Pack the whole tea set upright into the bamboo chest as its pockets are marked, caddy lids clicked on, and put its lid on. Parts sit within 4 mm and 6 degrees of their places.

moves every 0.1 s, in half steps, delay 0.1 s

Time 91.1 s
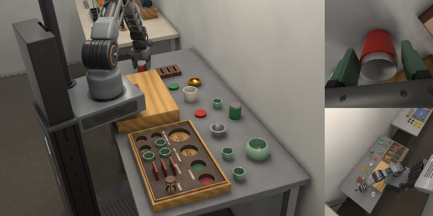C533 R456721694500600500594500466065e446606641

hold
hold
hold
hold
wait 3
R502472500
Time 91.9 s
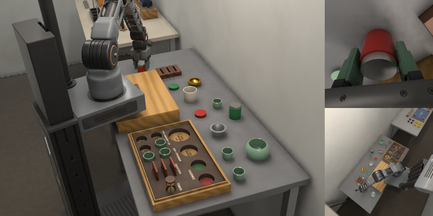C533 R456721694500600500594500466051e446606641

R503444495
R507420481500504500500
R514414459500510500500
R526428433500518500500
R536452411500524500500
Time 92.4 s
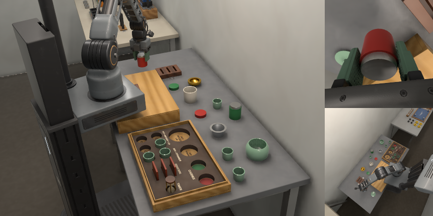C533 R460702686500600500591500459051e446590630

R541478400500528500500
R540492394498530500500
R540498394498530500500
R542500394498530500500
R543502392500530500500
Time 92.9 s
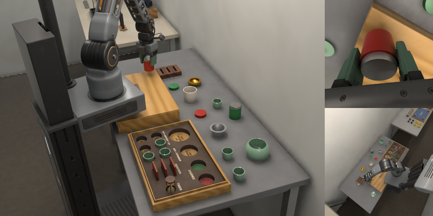C533 R469699661500600500579500438051e450581618

R542500394500530500500
R542500394498530500500
R541500392498530498500
R542500394500530498500
R542500394500530500500
